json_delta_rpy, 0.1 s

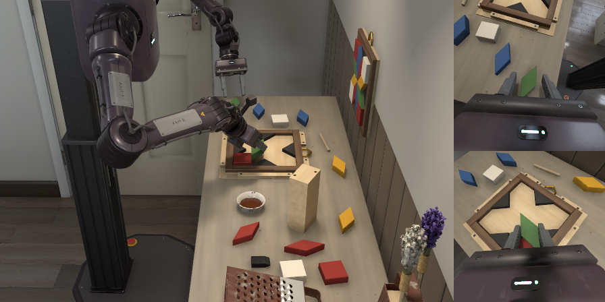R 436 -101 63, 47 48 -74, 72 -70 1, 37. L 353 253 55, 15 -64 -75, -97 -23 0, 54. Base. Camera 432 -1502 939, -5 84 -54, 100 5 -2

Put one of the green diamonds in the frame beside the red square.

{"right": {"position": {"x": 0.4, "y": -0.8, "z": -3.6}, "grip": 0.01}, "left": {"position": {"x": -0.5, "y": -0.5, "z": -7.8}, "rotation": {"roll": 0.1, "pitch": -0.4, "yaw": 0.5}}}
